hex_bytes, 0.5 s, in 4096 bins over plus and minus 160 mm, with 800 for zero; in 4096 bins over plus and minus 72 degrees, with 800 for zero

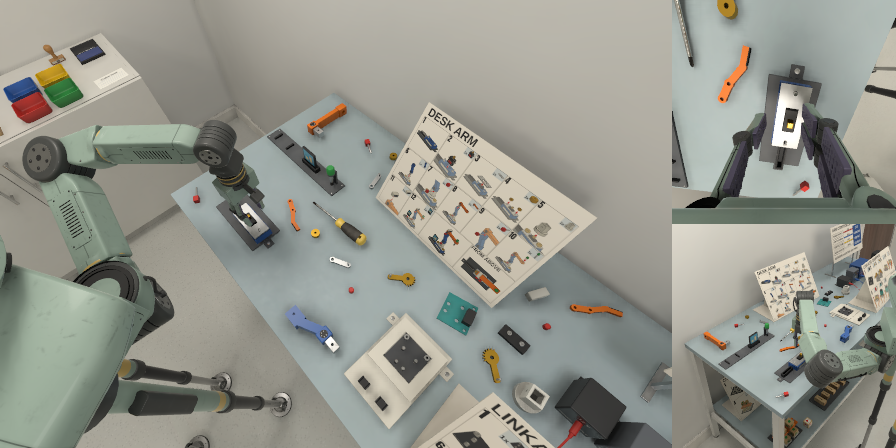R -258 700 455, 1 100 1, -64 1 -77, 45. Base. Camera 795, -5 86 50, 100 5 0

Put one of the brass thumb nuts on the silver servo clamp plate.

BDB60F7B87FB7EC40B9F9800800800
